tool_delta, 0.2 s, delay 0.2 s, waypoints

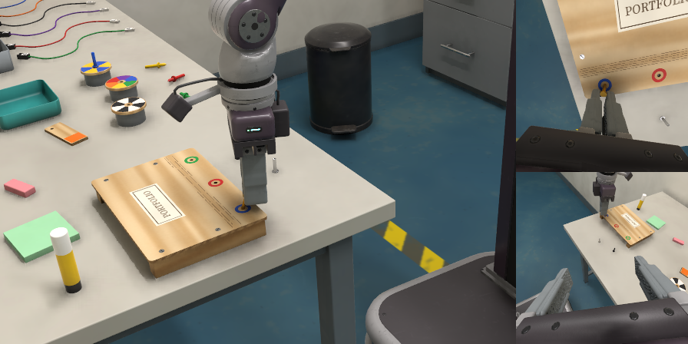R 10 327 1170, -14 58 -80, -97 -26 -1, 94. L -50 490 801, -4 100 -3, -12 2 99, 9. Camera 543, -5 50 86, 100 9 0

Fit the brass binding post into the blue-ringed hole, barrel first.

R500500500 L505501502500500500499
